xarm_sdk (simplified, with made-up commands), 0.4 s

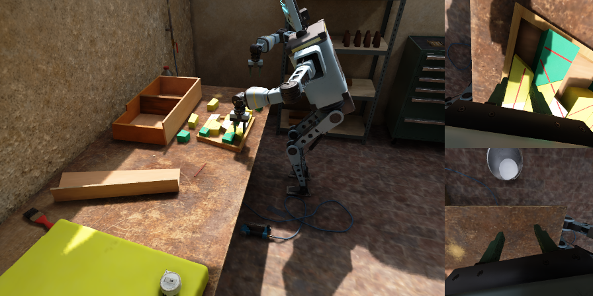R 450 -262 131, 0 0 -100, -98 -21 0, 61. L 420 499 66, 0 1 -100, 100 -4 0, 44. Base. Camera 103 2030 1007, 22 -80 -56, -97 -25 -3
right.set_servo_cartesian([450.3, -262.0, 131.4, -179.9, 0.0, -77.8])
right.set_gripper_position(475)
left.set_servo_cartesian([419.7, 499.4, 66.0, -179.9, -0.4, 87.6])
left.set_gripper_position(344)
base.move(0.0, 0.0, 0.0)

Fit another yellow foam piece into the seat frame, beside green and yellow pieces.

right.set_servo_cartesian([450.6, -262.0, 131.5, -179.9, 0.0, -77.8])
left.set_servo_cartesian([419.6, 499.2, 63.4, -179.9, -0.4, 87.7])
left.set_gripper_position(421)
base.move(0.1, -0.2, 0.0)
